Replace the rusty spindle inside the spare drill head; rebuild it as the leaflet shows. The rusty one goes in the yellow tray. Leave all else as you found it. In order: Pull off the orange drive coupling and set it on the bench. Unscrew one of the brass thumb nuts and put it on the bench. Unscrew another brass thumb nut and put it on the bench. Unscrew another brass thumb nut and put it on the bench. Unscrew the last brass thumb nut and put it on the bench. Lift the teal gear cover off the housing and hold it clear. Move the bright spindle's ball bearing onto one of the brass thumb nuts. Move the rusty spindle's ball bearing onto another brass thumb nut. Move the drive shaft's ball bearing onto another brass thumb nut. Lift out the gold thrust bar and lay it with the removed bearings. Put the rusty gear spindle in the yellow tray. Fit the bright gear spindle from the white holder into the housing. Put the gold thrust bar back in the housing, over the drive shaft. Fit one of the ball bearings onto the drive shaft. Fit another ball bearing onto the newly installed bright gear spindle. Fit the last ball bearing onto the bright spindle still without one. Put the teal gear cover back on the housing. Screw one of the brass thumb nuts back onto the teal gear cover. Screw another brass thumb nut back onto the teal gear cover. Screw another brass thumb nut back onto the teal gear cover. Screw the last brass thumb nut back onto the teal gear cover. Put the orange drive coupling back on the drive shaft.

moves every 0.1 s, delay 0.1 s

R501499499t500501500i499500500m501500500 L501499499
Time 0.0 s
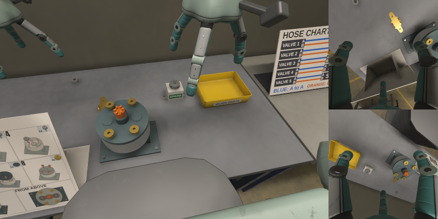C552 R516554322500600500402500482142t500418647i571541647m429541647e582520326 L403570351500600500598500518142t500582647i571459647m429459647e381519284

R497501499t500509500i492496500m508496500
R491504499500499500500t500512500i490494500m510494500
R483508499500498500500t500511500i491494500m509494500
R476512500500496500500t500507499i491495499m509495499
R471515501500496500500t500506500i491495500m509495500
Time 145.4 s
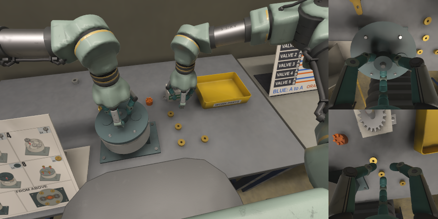C552 R514624357500600500586500450036t500474647i522513646m477513647e576540334 L464605324500600500576500565033t500524645i522487646m479488646e397540305

Rt500505498i495497498m507496497 L500493499
Rt500501500i499499501m501500500 L500489499
Rt500506498i494496498m507496497 L500486498
Rt500499501i502501501m497501501 L500484498
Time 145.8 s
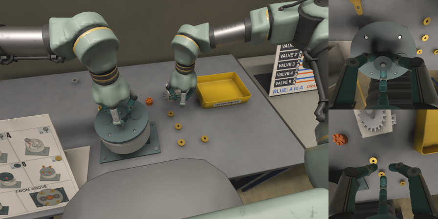C552 R514624357500600500586500450029t500477646i519511646m481511646e576540334 L464603324500600500576500565033t500524645i522487646m479488646e397539305

Rt500498501 L500481498i465523473m535518475
L500475499
L498463500
L494453503
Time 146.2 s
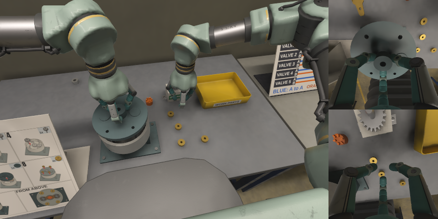C552 R514624357500600500586500450033t500475647i521512646m479512646e576540334 L464596324500600500576500564033t500524645i522488646m480488646e397535304

L480454510
L465462518
L452476526
R499497499 L445486530500499500500
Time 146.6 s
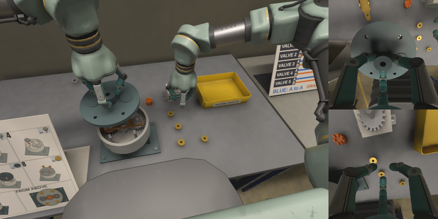C552 R514623357500600500586500450034t500475647i522512646m478512646e576540334 L455584330500600500576500565033t500524645i522488646m480488646e392527298

R499487499 L443493532
R499473499 L442496532
R498455496500502500500 L443496532
R494443492500505500500 L443496532
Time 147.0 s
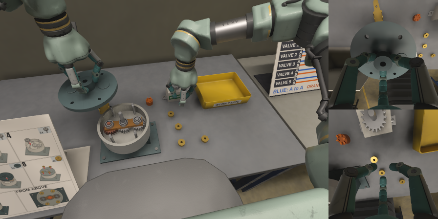C552 R514617357500600500586500449034t500475647i522512646m478512646e577536333 L437584340500600500576500565033t500524645i522488646m480488646e386527292

R484438484500509500500 L443496532
R472440476500512500500 L442496532
R459451466500514500500 L443496532
R450464460500514500500 L445496531i464522472m534519475
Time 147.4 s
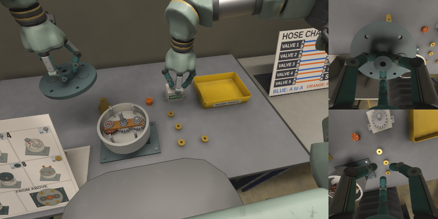C552 R506599351500600500580501440034t500475647i522513646m478512646e573525331 L419583351500600499576500565033t500524645i522488646m480488646e383527290

R445479455500514500500e452485504 L452496526
R443489453500514500500e447491505 L462497521
R444495453499513500500e445495504 L476496512
R448499455499510501500
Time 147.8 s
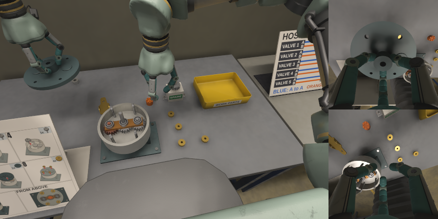C552 R488594337500600501569500428034t500475647i522513646m478512646e557521332 L405584359501600500576500565033t500524645i522488646m480488646e384528291

R458504463500507501500
R469507472
R483506484
R492504492
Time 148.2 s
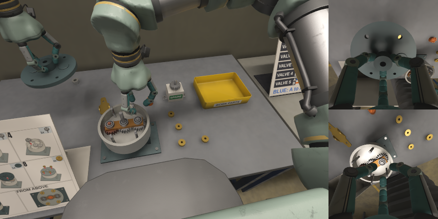C552 R476596327500600501565500424034t500475647i522513646m478512646e545522332 L404584360500600500576500565033t500524645i522488646m480488646e385528291

hold
hold
hold
hold
hold
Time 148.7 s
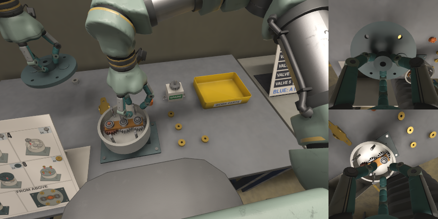C552 R475596327500600500565500424034t500475647i522513646m478512646e544522332 L404584360500600500576500565033t500524645i522488646m480488646e385528291

R502498499
R503498499 L503496498
hold
hold
hold
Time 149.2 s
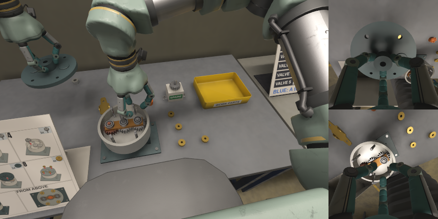C552 R476596327500600500565500424034t500475647i522513646m478512646e545522332 L404584360500600500576500565033t500524645i522488646m480488646e385528291

hold
R502508498
R502519498 L502496499
R502529498
R502533499
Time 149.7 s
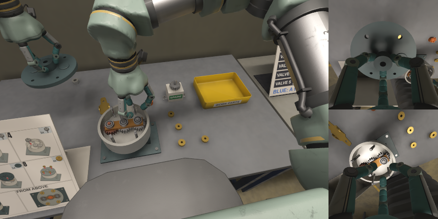C552 R476599327500600500565501424034t500475647i522513646m478512646e544525334 L404583360500600500576500565033t500524645i522488646m480488646e385528292

R502531499
R502527498
R501521498
R501516498
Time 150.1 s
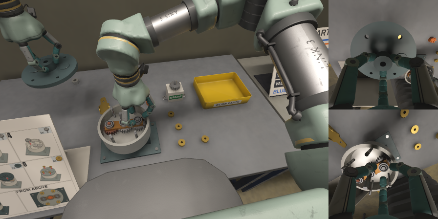C552 R476610326500600500565500424034t500475647i522513646m478512646e543531335 L405584360500600500576500565033t500524645i522488646m480488646e385528291

hold
R502504499
R502501499
hold
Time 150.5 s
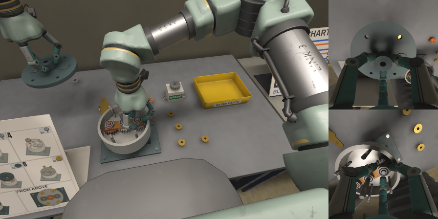C552 R476613327500600500565500424033t500475647i520512646m478512646e543533336 L405584360500600500576500565033t500524645i522488646m480488646e385528292

hold
Rt500508500i495497501m507496500
Rt500502499i499500500m502499499
Rt500506498i494497498m508496497
Rm505497497
